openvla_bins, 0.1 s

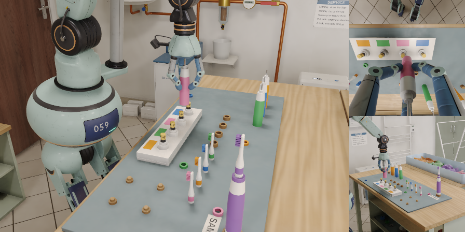R 29 -93 956, 1 90 44, 77 -29 57, 23, tips 0 -18 146, 17 10 146, -18 10 146. Base. Camera 486, 0 -90 -43

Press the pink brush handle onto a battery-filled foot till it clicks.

127 130 127 128 128 128 15 128 128 128 128 128 128 128 128 128 128 128 128
